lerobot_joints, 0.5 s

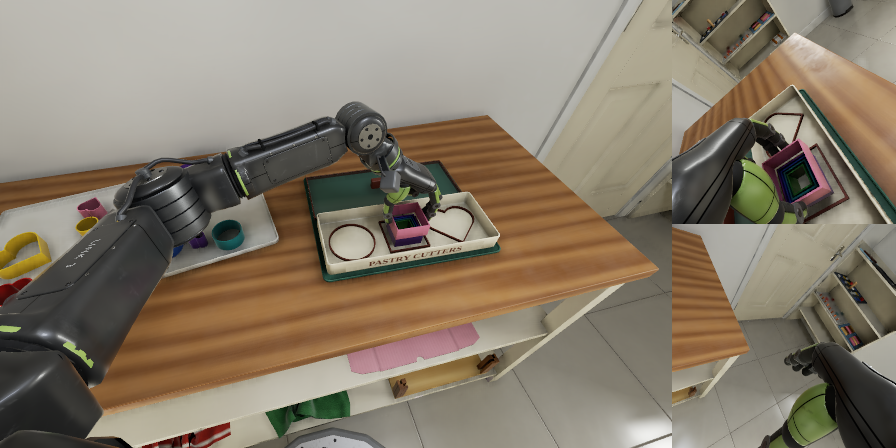R joints 79 104 -47 122 -98 91 -134, 330 -484 270, 1 0 -100, 87 -49 1, 96, tips 15 -12 123, 21 106 124, 4 106 125, -13 107 122, -28 104 102. L joints 74 15 -73 75 81 -62 -14, 540 -56 66, -2 -1 -100, -36 93 0, 61, tips 15 -9 124, 24 -85 125, 6 -85 125, -10 -42 56, -22 -42 51. Torso joints 348. Base. Head 10 48. Camera 99 11 515, 65 12 -75, 17 -98 0
{"right_j1.pos": 79.5, "right_j2.pos": 103.8, "right_j3.pos": -46.9, "right_j4.pos": 121.6, "right_j5.pos": -98.0, "right_j6.pos": 90.8, "right_j7.pos": -134.3, "right_grip.pos": 100, "right_thumb_x.pos": 14.9, "right_thumb_y.pos": -12.0, "right_thumb_z.pos": 123.1, "right_index_x.pos": 21.1, "right_index_y.pos": 105.7, "right_index_z.pos": 124.2, "right_middle_x.pos": 4.0, "right_middle_y.pos": 106.3, "right_middle_z.pos": 125.3, "right_ring_x.pos": -12.5, "right_ring_y.pos": 106.7, "right_ring_z.pos": 121.6, "right_little_x.pos": -28.1, "right_little_y.pos": 104.4, "right_little_z.pos": 102.2, "left_j1.pos": 74.2, "left_j2.pos": 14.9, "left_j3.pos": -73.1, "left_j4.pos": 74.7, "left_j5.pos": 81.2, "left_j6.pos": -61.8, "left_j7.pos": -14.0, "left_grip.pos": 64, "left_thumb_x.pos": 15.1, "left_thumb_y.pos": -8.7, "left_thumb_z.pos": 124.1, "left_index_x.pos": 23.5, "left_index_y.pos": -85.0, "left_index_z.pos": 125.3, "left_middle_x.pos": 6.1, "left_middle_y.pos": -85.0, "left_middle_z.pos": 125.0, "left_ring_x.pos": -10.4, "left_ring_y.pos": -42.0, "left_ring_z.pos": 56.3, "left_little_x.pos": -21.9, "left_little_y.pos": -41.9, "left_little_z.pos": 51.2, "t1.pos": 348.5, "forward.pos": 0.0, "left.pos": 0.0, "turn_left.pos": 0.0, "pan.pos": 9.9, "tilt.pos": 48.3}

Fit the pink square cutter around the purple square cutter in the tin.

{"right_j1.pos": 79.5, "right_j2.pos": 103.8, "right_j3.pos": -47.0, "right_j4.pos": 121.6, "right_j5.pos": -98.0, "right_j6.pos": 90.8, "right_j7.pos": -134.3, "right_grip.pos": 100, "right_thumb_x.pos": 14.9, "right_thumb_y.pos": -12.0, "right_thumb_z.pos": 123.1, "right_index_x.pos": 21.1, "right_index_y.pos": 105.6, "right_index_z.pos": 124.2, "right_middle_x.pos": 3.9, "right_middle_y.pos": 106.3, "right_middle_z.pos": 125.3, "right_ring_x.pos": -12.6, "right_ring_y.pos": 106.7, "right_ring_z.pos": 121.6, "right_little_x.pos": -28.2, "right_little_y.pos": 104.3, "right_little_z.pos": 102.2, "left_j1.pos": 72.9, "left_j2.pos": 14.8, "left_j3.pos": -73.4, "left_j4.pos": 74.3, "left_j5.pos": 80.6, "left_j6.pos": -60.8, "left_j7.pos": -14.7, "left_grip.pos": 49, "left_thumb_x.pos": 15.9, "left_thumb_y.pos": -22.0, "left_thumb_z.pos": 123.1, "left_index_x.pos": 23.5, "left_index_y.pos": -77.3, "left_index_z.pos": 125.1, "left_middle_x.pos": 6.0, "left_middle_y.pos": -77.3, "left_middle_z.pos": 123.9, "left_ring_x.pos": -10.2, "left_ring_y.pos": -41.9, "left_ring_z.pos": 56.3, "left_little_x.pos": -21.1, "left_little_y.pos": -41.0, "left_little_z.pos": 51.9, "t1.pos": 348.5, "forward.pos": 0.0, "left.pos": 0.0, "turn_left.pos": 0.0, "pan.pos": 9.9, "tilt.pos": 48.3}
